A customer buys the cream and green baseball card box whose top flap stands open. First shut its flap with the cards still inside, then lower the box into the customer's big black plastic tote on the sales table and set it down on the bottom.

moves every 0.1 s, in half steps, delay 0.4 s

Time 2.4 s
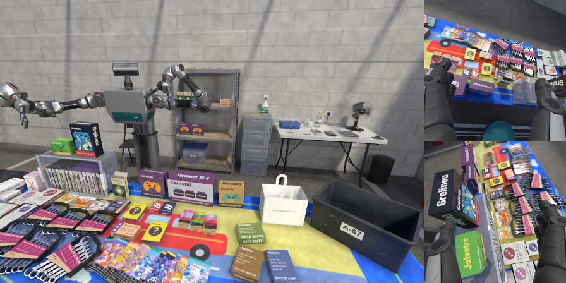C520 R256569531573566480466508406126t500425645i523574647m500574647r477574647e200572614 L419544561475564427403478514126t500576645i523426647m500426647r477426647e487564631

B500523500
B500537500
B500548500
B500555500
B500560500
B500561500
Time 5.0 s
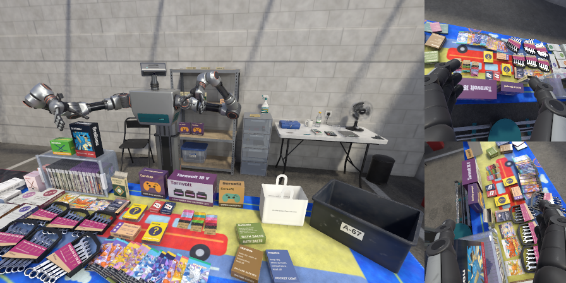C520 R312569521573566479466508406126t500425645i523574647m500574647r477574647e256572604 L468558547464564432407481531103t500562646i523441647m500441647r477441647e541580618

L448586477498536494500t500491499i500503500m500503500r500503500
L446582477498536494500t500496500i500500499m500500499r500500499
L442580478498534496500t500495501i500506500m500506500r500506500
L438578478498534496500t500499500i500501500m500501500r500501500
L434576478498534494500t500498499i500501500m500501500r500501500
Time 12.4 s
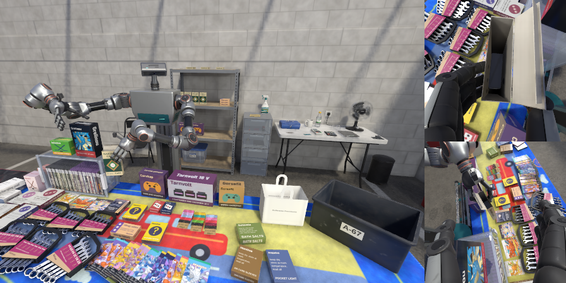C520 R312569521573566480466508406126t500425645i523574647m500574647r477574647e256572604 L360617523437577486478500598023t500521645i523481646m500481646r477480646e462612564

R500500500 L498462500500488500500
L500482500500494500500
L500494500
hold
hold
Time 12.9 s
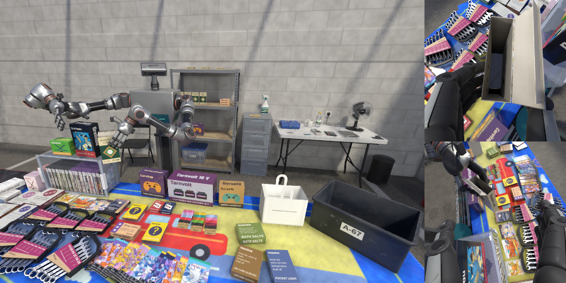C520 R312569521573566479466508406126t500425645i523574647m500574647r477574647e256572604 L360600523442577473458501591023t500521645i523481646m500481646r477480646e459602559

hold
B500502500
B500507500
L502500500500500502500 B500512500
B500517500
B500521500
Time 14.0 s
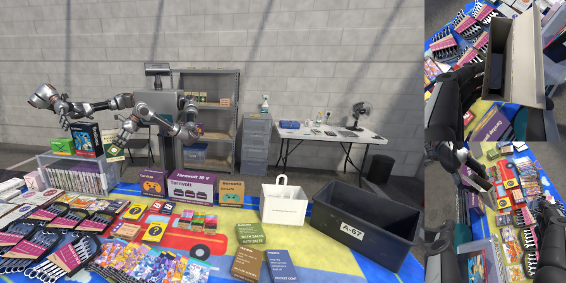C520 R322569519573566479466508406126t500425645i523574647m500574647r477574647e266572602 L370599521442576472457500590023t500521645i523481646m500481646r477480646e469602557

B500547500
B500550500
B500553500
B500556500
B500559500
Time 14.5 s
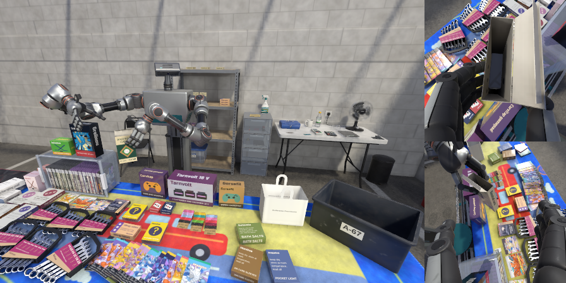C520 R343569515573565479466508406126t500425645i523574647m500574647r477574647e288572598 L392599517442576472457500590023t500521645i523481646m500481646r477480646e491602553

B500562501
B500565501
B500567500
B500568500
B500570500
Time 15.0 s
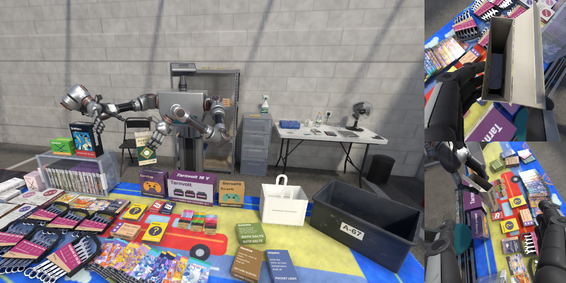C520 R375569510573565480466508406126t500425645i523574647m500574647r477574647e319572592 L423599511442576472456500590023t500521645i523481646m500481646r477480646e522602547

B500571500
B500572500
B500573500
B500574500
B500574500
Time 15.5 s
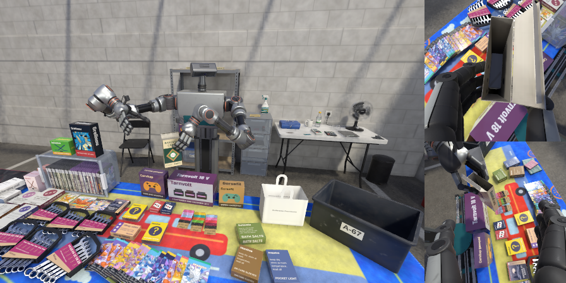C520 R413569503573566480466508406126t500425645i523574647m500574647r477574647e357572585 L461599504442576472456500590023t500521645i523481646m500481646r477480646e560602540

B500573500
B500572500
B500571501
B500570501
B500569500
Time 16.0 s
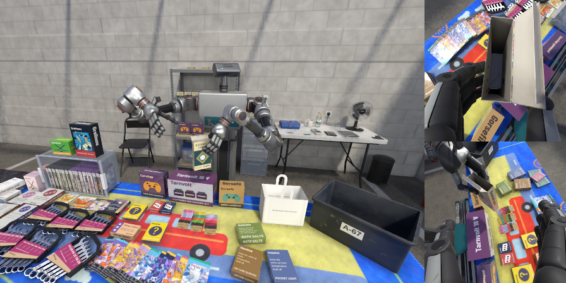C520 R454569495573566480466508406126t500425645i523574647m500574647r477574647e397572578 L502599496442576472456500590023t500521645i523481646m500481646r477480646e601602533

B500567500
B500565500
B500562500
B500560500
B501557500
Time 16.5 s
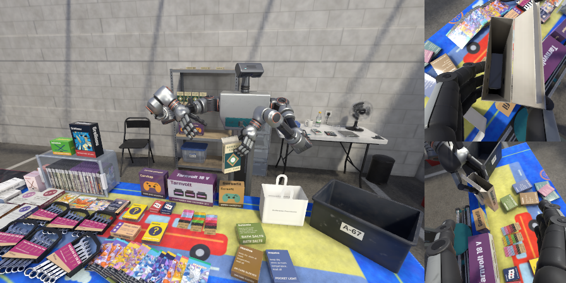C520 R492569488573566480466508406126t500425645i523574647m500574647r477574647e436572571 L540599489442576472456500590023t500521645i523481646m500481646r477480646e639602526

B501554500
B499550500
B500546500
B501543500
B500539500
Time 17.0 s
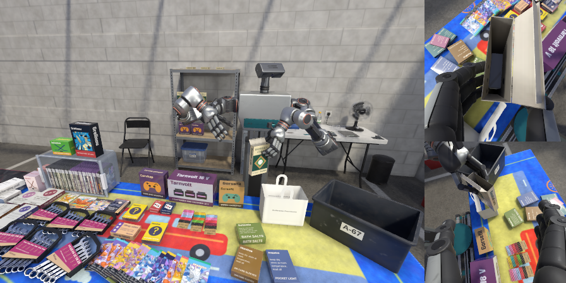C520 R525569482573566480466508406126t500425645i523574647m500574647r477574647e468572565 L573599483442576472456500590023t500521645i523481646m500481646r477480646e671602520

B500535500
B500530500
B500526500
B500522500
B500517500
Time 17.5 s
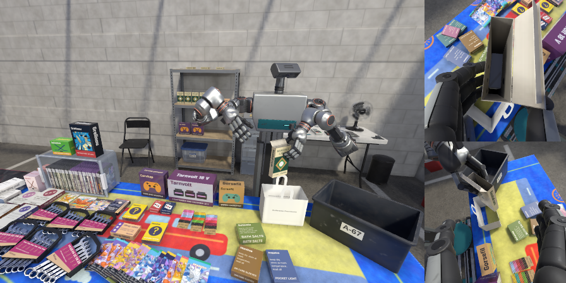C520 R549569477573566480466508406126t500425645i523574647m500574647r477574647e491572561 L597599479442576472456500590023t500521645i523481646m500481646r477480646e694602516

B500512500
B500507500
hold
hold
hold
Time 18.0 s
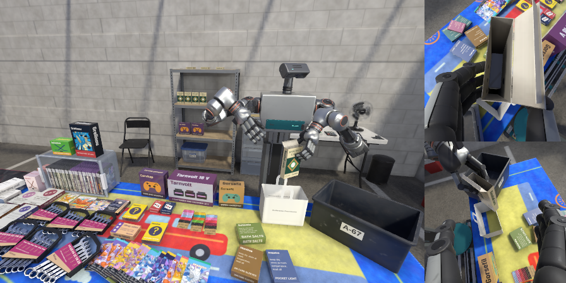C520 R558569476573566480466508406126t500425645i523574647m500574647r477574647e502572559 L606599477442576472456500590023t500521645i523481646m500481646r477480646e705602514

hold
hold
R520502505500504504500
R541508511501508510500
R563514516501514516500
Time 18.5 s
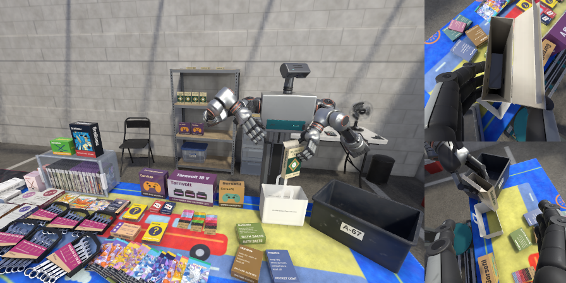C520 R558569476573566480466508406126t500425645i523574647m500574647r477574647e502572559 L606599477442576472456500590023t500521645i523481646m500481646r477480646e705602514

R581518517501516520500
R585524506501518520500
R578530495501518520500
R557532480503512516500
R536530470503508510500
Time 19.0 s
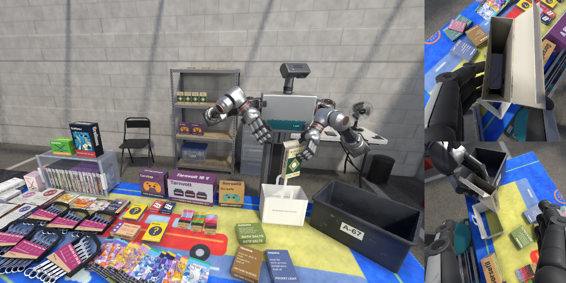C520 R571572479563573474457505410126t500425645i523574647m500574647r477574647e503571558 L606599477442576472456500590023t500521645i523481646m500481646r477480646e706602514

R522522466500504504500
R516512467
R516504467
R518500465
R516498467
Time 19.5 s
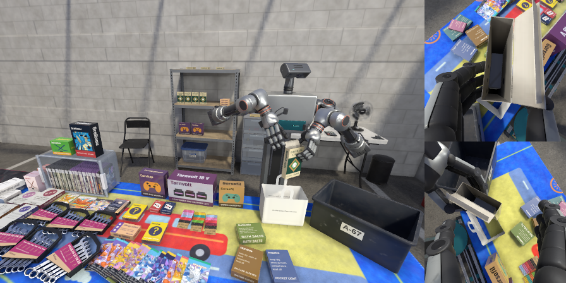C520 R585580473550581469447500415126t500425645i523574647m500574647r477574647e510568550 L607599477442576472456500590023t500521645i523481646m500481646r477480646e706602514

R514498469
R512498473
R511500477 Li500507498m500506499r500506499
R509504481
R507508486
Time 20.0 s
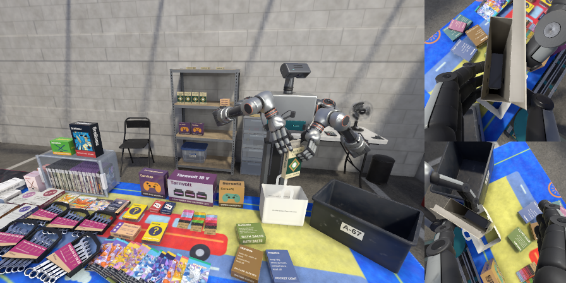C520 R590581464550581469447500415126t500424645i523574647m500574647r477574647e518567544 L607599477442576472456500590023t500521645i523481646m500481646r477480646e706602514

R505510490
R504510494
R502510498
R502512498
hold
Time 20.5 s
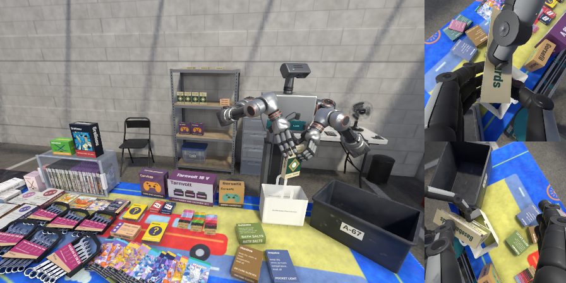C520 R592582458550581469447500415126t500424645i523574647m500574647r477574647e522567542 L607599477442576472456500590023t500521645i523481646m500480647r477480647e706602514

hold
hold
R490478507 L506496500
R479454515 L516498497
R458440533 L532500494500494500500
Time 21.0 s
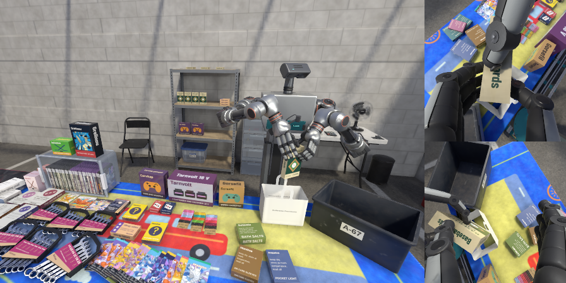C520 R592584458550581469447501415126t500423645i523574647m500574647r477574647e523568542 L607599477442576472456500590023t500521645i523481646m500480647r477480647e706602514

R439442550 L548502491500488500500
R428458561 L565502486500482500500
R422474565 L581504481500476500500e559508514
R428482561 L591506480500472500500e563510520
R439484552 L597504478500470500500e568506522
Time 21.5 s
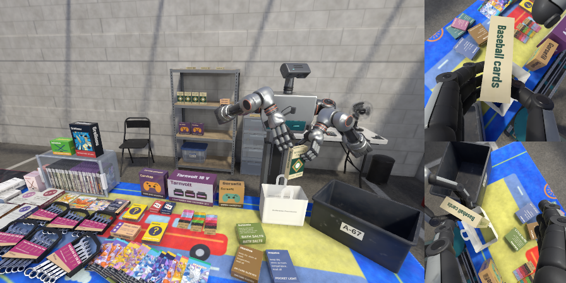C520 R582571466550581468447500415126t500424645i523574647m500574647r477574647e516563546 L615599475444576468451500587023t500521645i523481646m500480647r477480647e711603514

R454488539 L599504477500470500500e568500524
R470492526 L599504477500470500500e566496524
R485496513 L599506475502470498500e562498526
L597508476502470498500
L595510476500470500500
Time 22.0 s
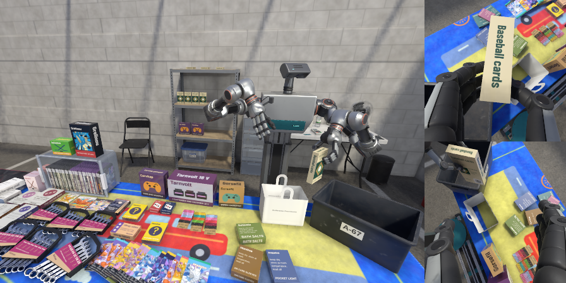C520 R566567480550581468447500415126t500424645i523574647m500574647r477574647e501563559 L639600470453576455431500573023t500521645i523481646m500480647r477480647e729605520

L595516478500470500500
R500500502 L587534480500470500500
L577554483500470500500e541518541
L555574486500470498500e527530540
L535588490500470498500e514534535
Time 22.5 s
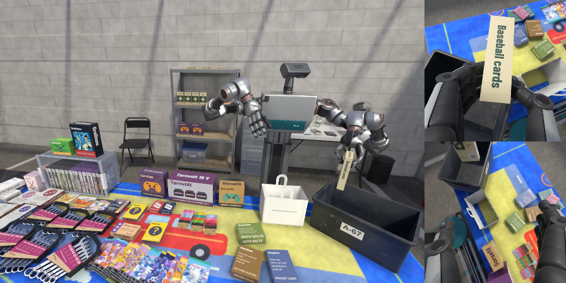C520 R564567481550581469447500415126t500424645i523574647m500574647r477574647e500563561 L669604462469576443412499547023t500521645i523481646m500480647r477480647e747604529

L518596495500472500500e502538530
L504600500500478500500e494542528
L498602502498486500500
L498602502
L500600502500500498500
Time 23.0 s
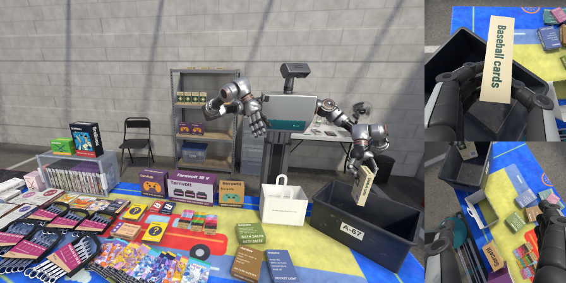C520 R564567481550581469447500415126t500424645i523574647m500574647r477574647e500563561 L680624459484577438403499524023t500521645i523481646m500480647r477480647e753612539

L500598500
L500590500
L500578502
L500562502e491524521
L500548502
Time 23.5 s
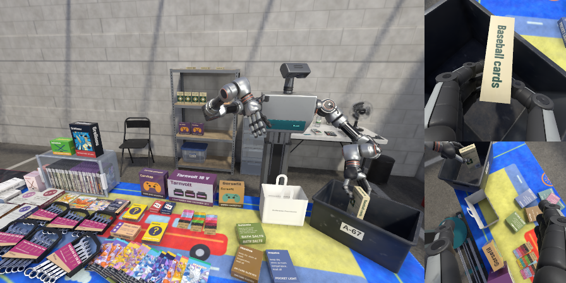C520 R564567481550581469447500415126t500424645i523574647m500574647r477574647e500563561 L680653459489577437402500518023t500521645i523481646m500480647r477480647e752621547

L500532500
L500522500
hold
hold
L500498500
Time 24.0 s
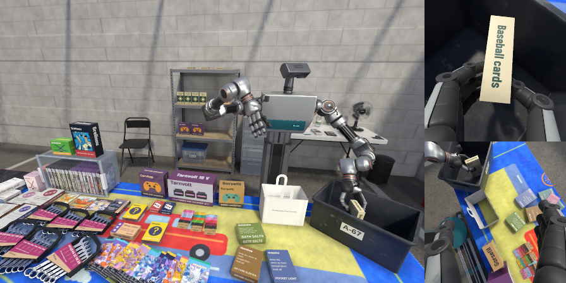C520 R564567481550581469447500415126t500424645i523574647m500574647r477574647e500563561 L680669459489577437402500518023t500521645i523481646m500480647r477480647e750626552

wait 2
L500504502
L498508502
L498508502
L500506500
L502504500
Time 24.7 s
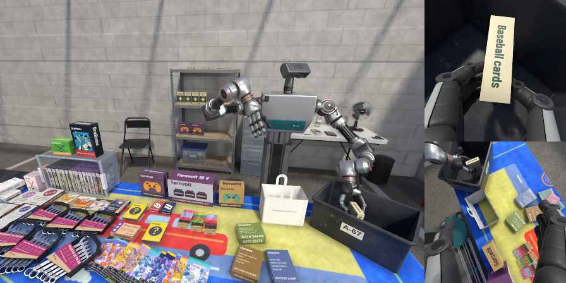C520 R564567481550581469447500415126t500424645i523574647m500574647r477574647e500563561 L680671460489577437402500518023t500521645i523481646m500480647r477480647e750627552

L500506500t500490497m500507498r500507498
L500508500
L500500500
hold
hold
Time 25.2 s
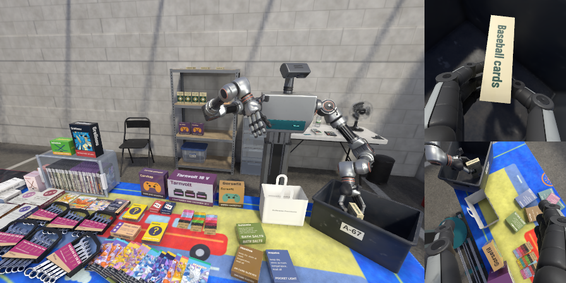C520 R564567481550581469447500415126t500424645i523574647m500574647r477574647e500563561 L680672460489576437402500518023t500521645i523481646m500481647r477480647e749627552

hold
hold
hold
Lt500493498i500504499m500504499r500504499
Lt500499500i500501500m500501500r500501500
Lt500501500i500499500m500499500r500499500
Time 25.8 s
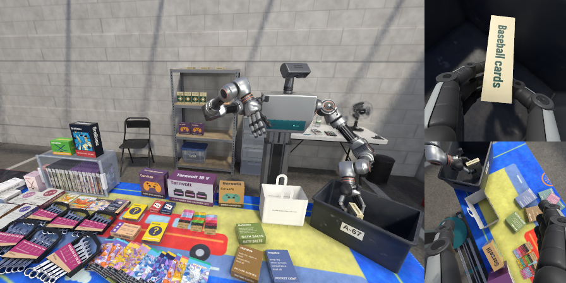C520 R564567481550581469447500415126t500424645i523574647m500574647r477574647e500563561 L680672460489577437402500518025t500523645i523481647m500480647r477480647e749627552

Lt500501500i500498500m500498500r500498500
Lt500502500i500498500m500498500r500498500
Lt500502500i500497500m500497500r500497500
Lt500508500i500493500m500492500r500493500
Lt500508500i500492500m500492500r500492500
Lt500506500i500493500
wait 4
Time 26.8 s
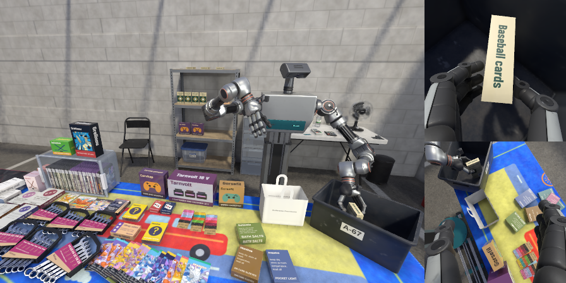C520 R564567481550581469447500415126t500424645i523574647m500574647r477574647e500563561 L680672460489577437402500518042t500531645i523471647m500471647r477471647e749627552

hold
L500488504t500504500i500496500m500496500r500496500
L503476508t500509500i500491500m500490500r500491500
L503460512t500514500i500486500m500485500r500486500
L503444516t500513500i500488500r500488500
L505430522
L504422526r500496499
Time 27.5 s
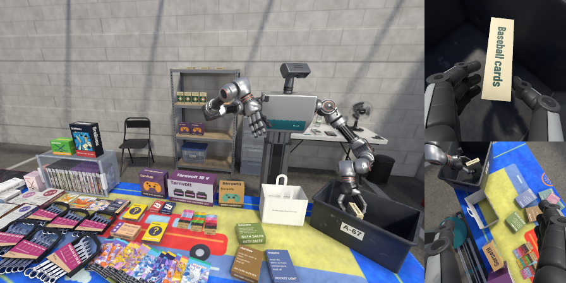C520 R564567481550581469447500415126t500424645i523574647m500574647r477574647e500563561 L680668461489577437402500518054t500536645i523465647m500465647r477465647e751626552

L506418528
L506416530i500499500
L506416532
L506420532e511478489
L506436526
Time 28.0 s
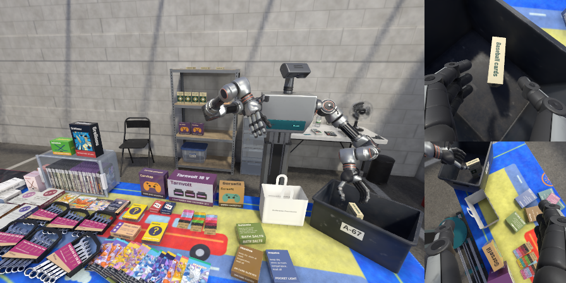C520 R564567481550581469447500415126t500424645i523574647m500574647r477574647e500563561 L682648468489576436402500518074t500547645i523455647m500455647r477455647e756620551

L503454518
L501476510
hold
hold
hold
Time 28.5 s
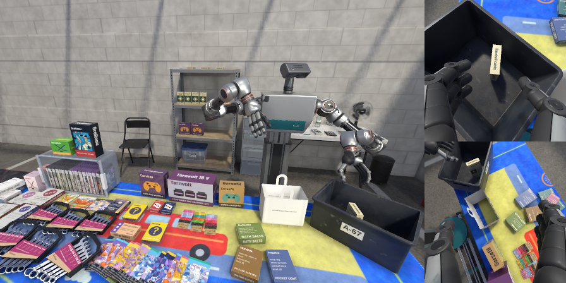C520 R564567481550581469447500415126t500424645i523574647m500574647r477574647e500563561 L683631475488576436402500518074t500547645i523455647m500455647r477454646e760614548

hold
hold
hold
hold
hold
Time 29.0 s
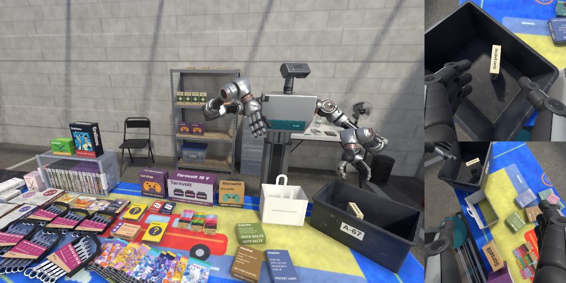C520 R564567481550581469447500415126t500424645i523574647m500574647r477574647e500563561 L683630475489577437402500518074t500547645i523455647m500455647r477454646e760613548

hold
hold
hold
hold
hold
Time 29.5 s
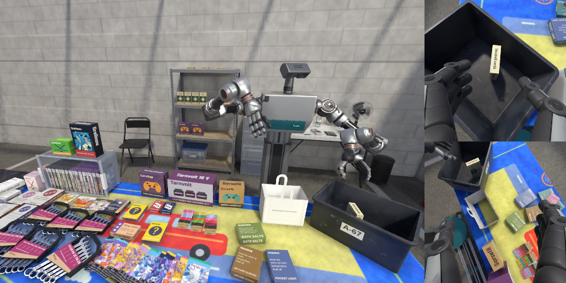C520 R564567481550581469447500415126t500424645i523574647m500574647r477574647e500563561 L683630475489577437402500518074t500547645i523455647m500455647r477454646e760613548

done
